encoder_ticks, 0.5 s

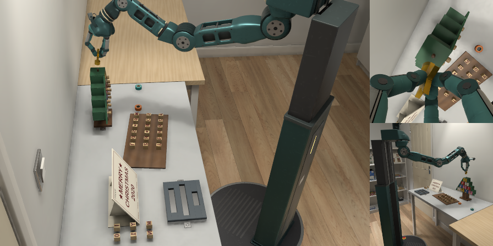R joints -24 65 58 16 -76 164, 668 308 346, 10 13 -99, -71 -68 -16, 2, tips 0 -15 151, 5 3 152, -5 3 151. Torso joints 703. Base. Camera -426 1322 1228, 42 -64 -64, -81 -58 4
1774,2793,2707,2234,1179,3910,2,0,-15,151,5,3,152,-5,3,151,703,0,0,2048

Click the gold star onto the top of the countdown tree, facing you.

1772,2787,2669,2212,1239,3918,30,0,9,136,-27,-16,121,25,-14,122,703,0,0,2048
